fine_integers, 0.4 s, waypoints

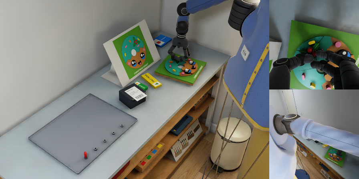R 140 -795 50, 1 -3 -100, -85 53 -2, 0, tips 0 -13 159, 15 15 161, -15 1 155. Camera 851 949 1276, -18 -76 -63, -98 22 1
13964,-79501,4966,15208,-27397,387,0,0,-1298,15885,1517,1452,16075,-1517,74,15520

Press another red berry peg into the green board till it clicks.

13939,-79501,4324,15206,-27421,374,0,0,107,14988,1517,-267,15167,-1517,-111,15455
